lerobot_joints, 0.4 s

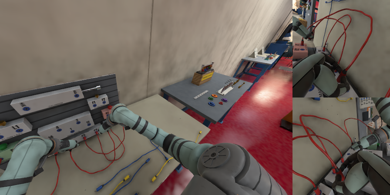R joints 36 24 -20 103 70 -95 -35, 530 -112 140, 57 -16 -81, 2 98 -18, 3, tips 15 27 91, 16 47 92, 6 38 53. L joints 40 13 -18 86 67 -95 -42, 558 79 94, 46 16 -87, 0 98 18, 1, tips 15 -29 90, 16 -48 92, 6 -38 53. Torso joints 290. Base. Head -38 31. Camera 107 -56 637, 64 -52 -57, -61 -79 5
{"right_j1.pos": 35.8, "right_j2.pos": 23.6, "right_j3.pos": -20.4, "right_j4.pos": 103.5, "right_j5.pos": 70.2, "right_j6.pos": -94.7, "right_j7.pos": -35.0, "right_grip.pos": 3, "right_thumb_x.pos": 14.8, "right_thumb_y.pos": 27.3, "right_thumb_z.pos": 90.7, "right_index_x.pos": 16.1, "right_index_y.pos": 47.4, "right_index_z.pos": 92.0, "right_middle_x.pos": 5.8, "right_middle_y.pos": 37.6, "right_middle_z.pos": 53.0, "left_j1.pos": 40.0, "left_j2.pos": 13.1, "left_j3.pos": -17.6, "left_j4.pos": 85.7, "left_j5.pos": 66.7, "left_j6.pos": -94.6, "left_j7.pos": -41.5, "left_grip.pos": 2, "left_thumb_x.pos": 14.7, "left_thumb_y.pos": -29.2, "left_thumb_z.pos": 89.9, "left_index_x.pos": 15.9, "left_index_y.pos": -48.1, "left_index_z.pos": 91.7, "left_middle_x.pos": 5.6, "left_middle_y.pos": -38.3, "left_middle_z.pos": 52.6, "t1.pos": 290.5, "forward.pos": 0.0, "left.pos": 0.0, "turn_left.pos": 0.0, "pan.pos": -37.6, "tilt.pos": 31.0}

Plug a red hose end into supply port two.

{"right_j1.pos": 37.1, "right_j2.pos": 22.9, "right_j3.pos": -20.4, "right_j4.pos": 98.7, "right_j5.pos": 69.7, "right_j6.pos": -91.6, "right_j7.pos": -39.1, "right_grip.pos": 0, "right_thumb_x.pos": 15.8, "right_thumb_y.pos": 37.3, "right_thumb_z.pos": 85.7, "right_index_x.pos": 17.1, "right_index_y.pos": 37.4, "right_index_z.pos": 86.0, "right_middle_x.pos": 5.8, "right_middle_y.pos": 37.6, "right_middle_z.pos": 52.9, "left_j1.pos": 40.0, "left_j2.pos": 12.2, "left_j3.pos": -18.1, "left_j4.pos": 78.5, "left_j5.pos": 64.0, "left_j6.pos": -86.5, "left_j7.pos": -49.2, "left_grip.pos": 0, "left_thumb_x.pos": 17.3, "left_thumb_y.pos": -47.6, "left_thumb_z.pos": 78.3, "left_index_x.pos": 19.1, "left_index_y.pos": -30.2, "left_index_z.pos": 78.0, "left_middle_x.pos": 5.6, "left_middle_y.pos": -38.3, "left_middle_z.pos": 52.5, "t1.pos": 290.5, "forward.pos": 0.0, "left.pos": 0.2, "turn_left.pos": 0.0, "pan.pos": -37.6, "tilt.pos": 31.0}
